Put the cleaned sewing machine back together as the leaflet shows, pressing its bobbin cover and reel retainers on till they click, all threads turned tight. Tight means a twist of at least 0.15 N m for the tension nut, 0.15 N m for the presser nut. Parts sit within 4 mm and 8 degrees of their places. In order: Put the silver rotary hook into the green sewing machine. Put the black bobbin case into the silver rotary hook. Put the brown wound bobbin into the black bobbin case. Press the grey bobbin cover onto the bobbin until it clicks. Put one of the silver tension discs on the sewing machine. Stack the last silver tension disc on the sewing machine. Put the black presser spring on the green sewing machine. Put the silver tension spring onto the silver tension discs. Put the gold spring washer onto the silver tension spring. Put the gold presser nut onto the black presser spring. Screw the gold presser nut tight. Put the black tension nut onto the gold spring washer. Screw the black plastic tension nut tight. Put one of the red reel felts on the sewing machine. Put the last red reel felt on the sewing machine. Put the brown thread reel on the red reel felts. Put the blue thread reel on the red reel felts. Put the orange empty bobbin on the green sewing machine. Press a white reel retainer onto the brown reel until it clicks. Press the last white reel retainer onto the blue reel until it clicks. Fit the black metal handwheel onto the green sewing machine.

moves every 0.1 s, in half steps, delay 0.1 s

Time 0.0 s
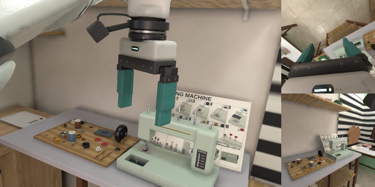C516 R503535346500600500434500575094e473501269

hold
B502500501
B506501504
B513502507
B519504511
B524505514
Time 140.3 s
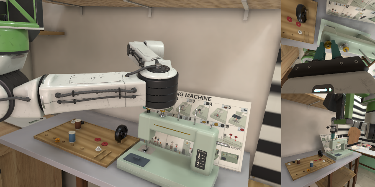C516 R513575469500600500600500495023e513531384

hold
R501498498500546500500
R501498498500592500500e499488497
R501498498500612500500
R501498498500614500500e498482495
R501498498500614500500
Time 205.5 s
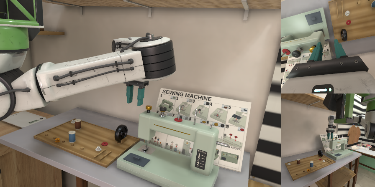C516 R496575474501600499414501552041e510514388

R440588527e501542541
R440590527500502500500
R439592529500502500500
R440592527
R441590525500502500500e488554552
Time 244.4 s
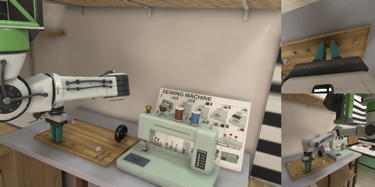C516 R409627488500600500414500551019e481548445

R563428479e552446453
R583434472
R593444471
R597450468e559456420
R598450469
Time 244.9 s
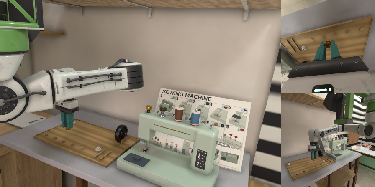C516 R426609483500600500414500551019e494535432

R598450469
R597452468
R596452470500498500500e536466412
R596452470e528464415
R598450469
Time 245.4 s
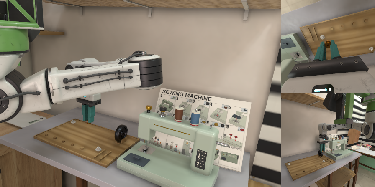C516 R452596475500600500413500550019e506526409

R598450469
R598450469
R596452470
R596452470e504478434
R597452468e500476441
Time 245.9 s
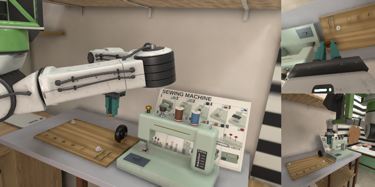C516 R478583467500600500413500550019e511520387

R598450469e499480443
R598452471e498484449
R596452470
R597450468
R598452469
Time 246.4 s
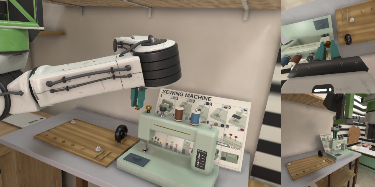C516 R503570458500600500413500550019e511515372

R598454469e496488482
R598458469e496486486
R601462468e497490494
R604472467e500498500
R607482466e502504505
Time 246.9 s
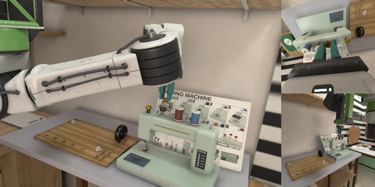C516 R530558450499600500413499550019e510513367

R607492466e504508514
R607504466e505512521
R604520467e507520524
R594534469e510526528
R571544477e508528523
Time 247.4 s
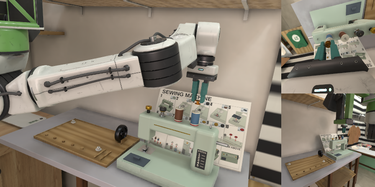C516 R558557441499600500413499550019e511515371

R546542486
R523528494
hold
hold
hold
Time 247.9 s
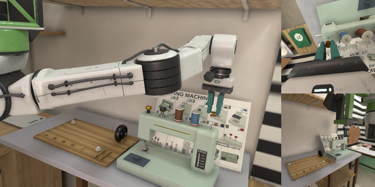C516 R569565437500600500413500550019e512521374

hold
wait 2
R496522498
R496542495
R496548495499498502500
R498538499
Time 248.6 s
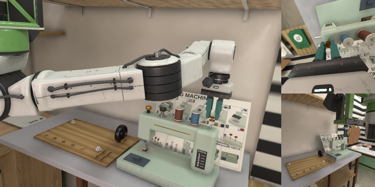C516 R569571437500600500413500550019e512523373

R500532500500500500500
R500526500e501510494
R498516499e500500496
Re499498497
hold
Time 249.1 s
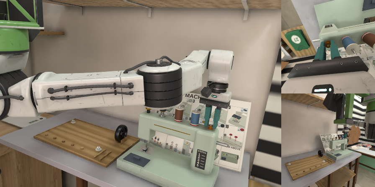C516 R568578437500600500413500549019e513527372

hold
R500500500500500500511
hold
hold
hold
hold
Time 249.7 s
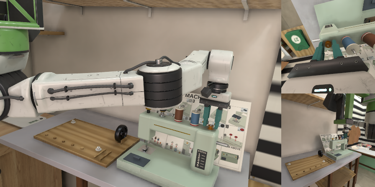C516 R568578437500600500413500549030e513527372

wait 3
R498468499500500500495
R495434502
R483412511500496500500
R467412523500492500500e491450513
R442434541500486500500e491458509
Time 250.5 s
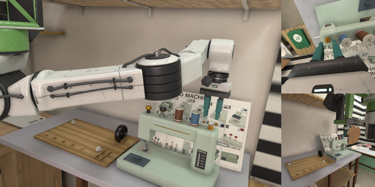C516 R567567438500600500413500549026e512522373

R418464556500480500500e494474506
R407488563499474502500e497490510
R406496565500472500500e499494518
R404502564500472500500e499496522
R405506563500472500500e499500527
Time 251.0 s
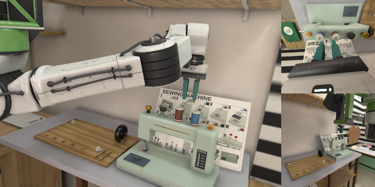C516 R547558452500600500405500531025e511515375

R407510563499472502500e499504536
R407516563501472503500e500508538
R407524563502472501500e500510543
R410530563500472500500e497514548
R411536561500472500500e496516554
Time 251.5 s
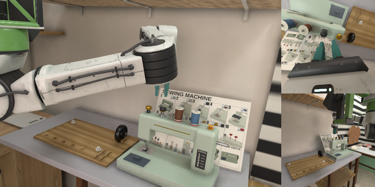C516 R522561469500600500400500506025e510516385

R411538561502472501500e495520556
R411540559502472501500e493524560
R414542558499472502500e488524564
R414544558500472500500e485524567
R414546558500472500500e481526569
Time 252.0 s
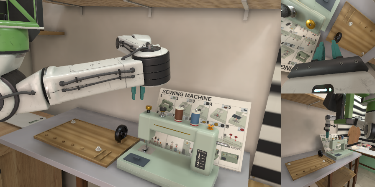C516 R498572485500600499402500480025e508521400

R414548558500472500500e477524567
R414548558502472501500
R415546557502472501500
R414546558500472500500
R414546558500472500500e457522572
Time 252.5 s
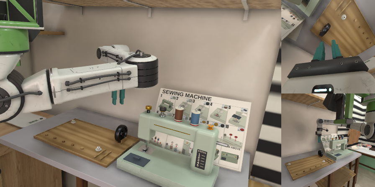C516 R476584500500600499410500455025e502529419

R414548558502472501500
R417546557502472501500
R414546558500472500500
R414548558500472500500e438526569
R414548558503472499500e434520564
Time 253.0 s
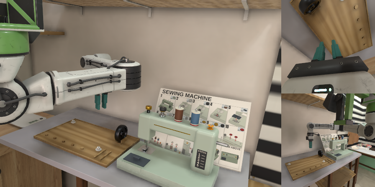C516 R453597516500600499425499434025e489537438

R415546557503472499500
R415548557500474500500
R416544559502476501500
R414548558502478501500e406524552
R415548557503482499500
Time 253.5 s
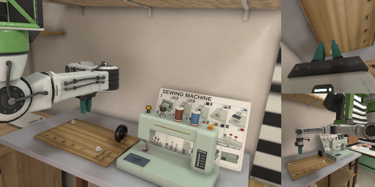C516 R431610531500600499443499418025e468544455

R418544556503488499500
R434538546500494500500
R452526535
R473514520
hold
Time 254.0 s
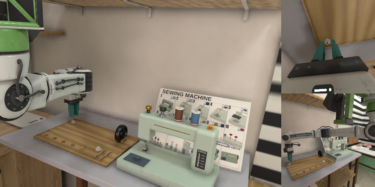C516 R412621544500600499452499412025e441550465

hold
hold
R500498500
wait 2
R501520503
R503542504
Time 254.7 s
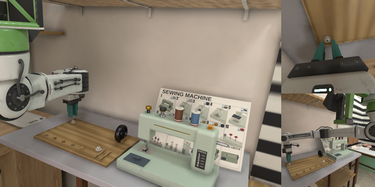C516 R411621545500600499452499412025e439551465

R502546501501500498500
R502532501
R500518500
hold
hold
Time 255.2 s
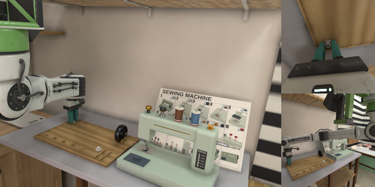C516 R411630546501600500452500413025e436556465

R500498500500500500482
hold
hold
hold
hold
hold
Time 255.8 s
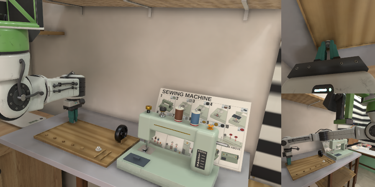C516 R411630546501600500452500413014e436556465

hold
hold
R501468498e512476502
R507438495e531458501
R532422479502504501500
R557430458499508502500
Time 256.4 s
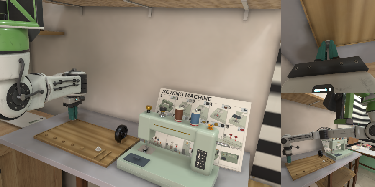C516 R411623545501600500452501413013e439551465

R579438445499518502500
R582448440499526502500e614468452
R586454437497530501500e602468450
R586456437497532501500e594472444
R586456437497534501500e587476440
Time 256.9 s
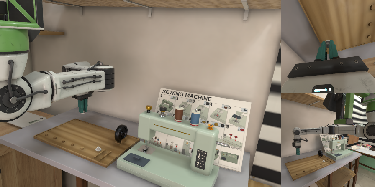C516 R430608532500600501437501422013e468543455

R588456438498536499500e582476435
R587454440500536500500e574472433
R586456437499536502500e569470430
R586456437499534502500
R585456439498534499500
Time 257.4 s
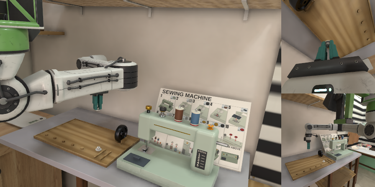C516 R453597516500600501416500446013e489536437

R585454439498534499500
R586456437499534502500e546474427
R586454437500536500500e542468422
R585454439500536500500e535470426
R584456441498534499500e529476429
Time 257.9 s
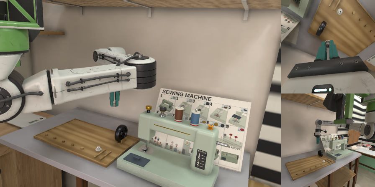C516 R476585499500600501403500475013e503529417

R587456440497534501500e524474429
R585456439500534500500e521474427
R586456437500534500500e517474430
R586456437500534500500e514476432
R585456439500534500500e509476437
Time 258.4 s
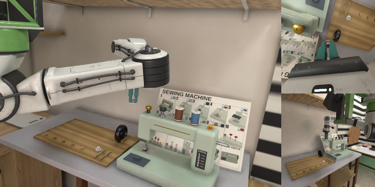C516 R498573483500600500400500506013e509522398

R585458439500534500500e505476439
R586460437498534499500
R588460438498534499500
R586460437500532500500
R586460437500524500500e498480458
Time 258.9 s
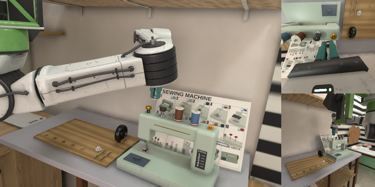C516 R521562467500600500407500537013e511517382

R582462440500516500500e496480466
R569468451500508500500e496486478
R551478464
R527488480
R508496493
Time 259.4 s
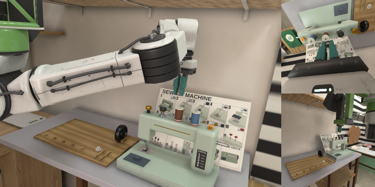C516 R540554453499600501413499549013e510513374

hold
hold
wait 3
R501522503
R501544503498502499500
R501550503
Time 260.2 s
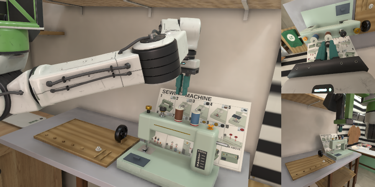C516 R542555452500600500413500549013e510514374

R500540500
R498532499e502510492
R500526500e501508494
R500518500
R500516500
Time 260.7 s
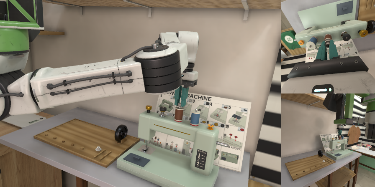C516 R542565452500600500413500550013e511519373

R500518500
R500524500
R500524500
R500522500
R500514500
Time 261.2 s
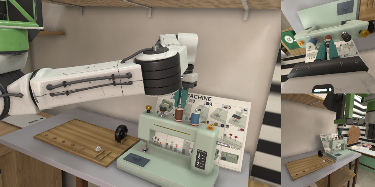C516 R542566452501600500413501550014e512520373

R500506500
R500502500
R500496500
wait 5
R500500500
hold
hold
hold
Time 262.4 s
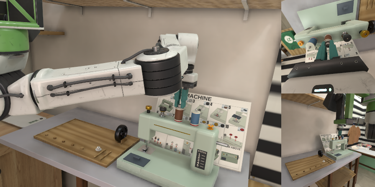C516 R542566452500600500413500550013e512520373

R500500500500500500511
hold
hold
hold
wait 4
R496468500
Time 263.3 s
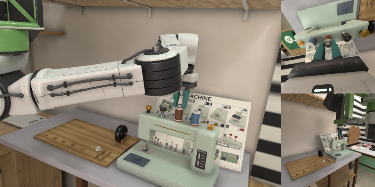C516 R542566452500600500413500550024e512520373

R486444504
R455458512
R422494522e496486495
R404520526500498500500e499496497
R402532527e501504503
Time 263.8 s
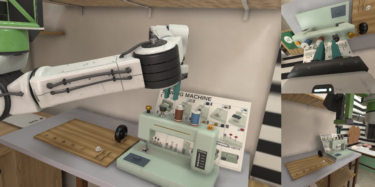C516 R530560456501600500413501550024e511516373

R402540527e503512511
R403542528e503514515
R406546527e503514524
R410552524e503518529
R415560523e504528530
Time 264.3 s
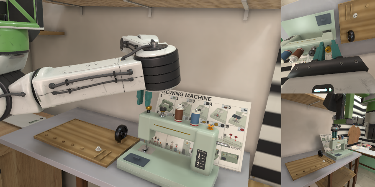C516 R505571463501600500413501549024e511518377

R422568522e504532530
R426576519e503538536
R429578518e502542538
R431580519e501544541
R431580518e499544540
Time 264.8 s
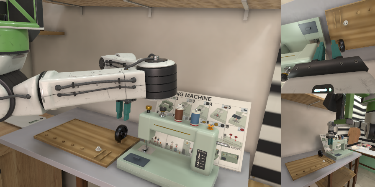C516 R485591468500600500413501549024e512527386

R431580518502498501500e495544543
R433580519
R433578519
R436576518
R447564515
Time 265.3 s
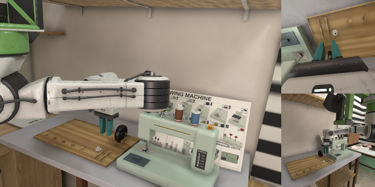C516 R467612473500600500412500548024e510539398

R462546511
R479522505
hold
hold
hold
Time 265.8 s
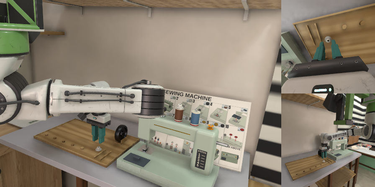C516 R460620475500600500412500548024e508547405

hold
R500524500
R500546500e495520504
R499548502e494522506
R500534500
R501520498
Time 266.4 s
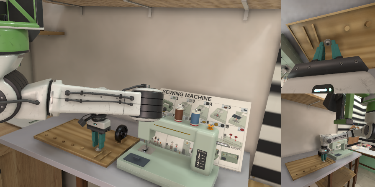C516 R460628475500600500412500548024e507550406

R501506498
R500500500
R500500500500500500483
R500498500
hold
hold
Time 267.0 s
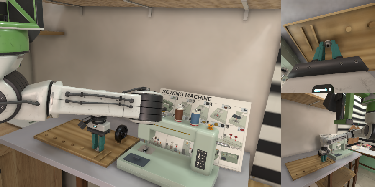C516 R460630475500600500412500548024e507552405

hold
hold
hold
hold
R500470500
R505436498
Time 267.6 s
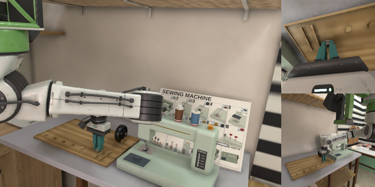C516 R460629475500600500412500548013e507552406

R524414493
R544410485e516438461
R561410480
R569414478
R574420476
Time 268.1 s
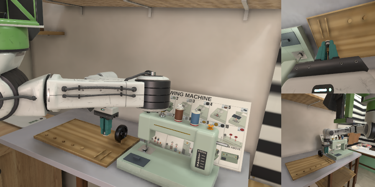C516 R470607472500600501412500548013e511539398

R574418476e506444446
R574418476
R574418476
R579420476498502499500
R579426476
